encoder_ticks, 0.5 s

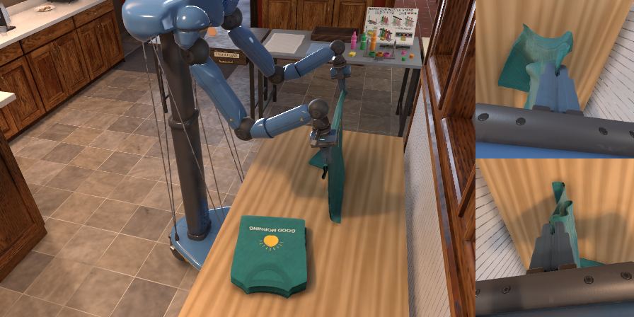R joints 5 27 96 1 -109 -94, 615 -260 1119, 23 0 -97, -97 1 -23, 4. L joints 18 31 89 5 -106 -107, 621 371 1119, 24 0 -97, 97 -1 24, 4. Torso joints 840. Base. Camera 686 -1541 2034, -27 77 -58, 95 30 -4
2108,2355,3135,2063,808,976,4,2250,2399,3057,2099,836,835,4,840,0,0,2048

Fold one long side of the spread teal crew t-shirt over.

2108,2355,3139,2061,805,976,1,2250,2399,3062,2099,835,836,2,839,0,0,2048
